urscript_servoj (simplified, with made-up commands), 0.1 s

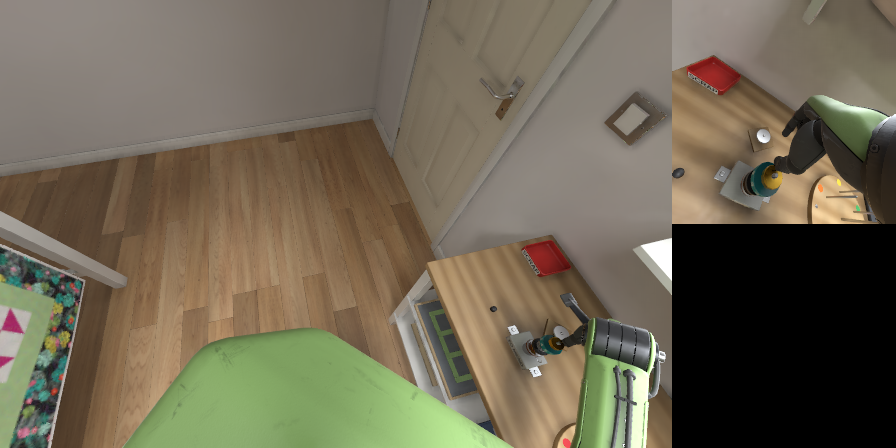R joints -1 29 104 -80 54, 460 -384 131, 0 0 -100, 68 -74 0, 21, tips 12 24 124, 15 76 126, 7 44 74, -10 40 66. Torso joints 870. Base. Camera 108 32 789, 44 26 -86, 51 -86 0
servoj([-0.0095, 0.5074, 1.8124, -1.3882, 0.9393])
rq_move(200)
set_thumb([0.012, 0.024, 0.124])
set_index([0.015, 0.076, 0.126])
set_middle([0.007, 0.044, 0.074])
set_ring([-0.010, 0.040, 0.066])
set_torso([0.870])
set_base([0.000, 0.000, 0.0000])

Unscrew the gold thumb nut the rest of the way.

servoj([-0.0197, 0.4876, 1.8380, -1.3698, 0.8854])
rq_move(189)
set_thumb([0.018, 0.020, 0.124])
set_base([0.000, 0.000, -0.0001])
